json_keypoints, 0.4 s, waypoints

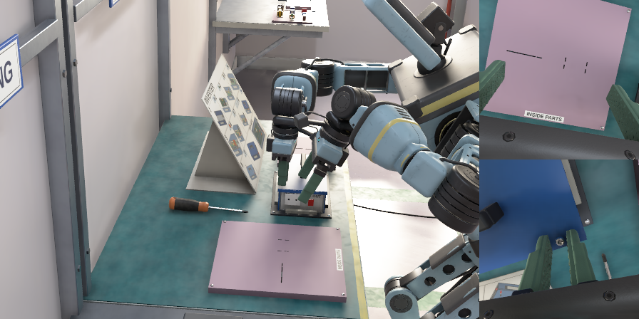R 483 87 71, 0 -1 -100, 14 99 -1, 18. L 435 346 186, 43 0 -90, 0 -100 0, 110. Base. Camera 482 1750 877, 6 -91 -41, -100 -8 3
{"right": {"points": [482.7, 88.0, 191.0, 479.9, 68.5, 71.1, 485.1, 105.9, 70.8]}, "left": {"points": [384.3, 345.4, 294.5, 435.5, 281.1, 185.7, 435.5, 410.8, 186.3]}, "base": [0.0, 0.0, 0.000]}

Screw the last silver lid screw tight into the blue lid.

{"right": {"points": [482.9, 88.3, 190.9, 489.9, 80.0, 71.0, 475.7, 94.1, 70.8]}, "left": {"points": [384.5, 345.4, 294.7, 435.6, 281.0, 185.8, 435.6, 410.8, 186.5]}, "base": [-0.1, 0.0, 0.000]}
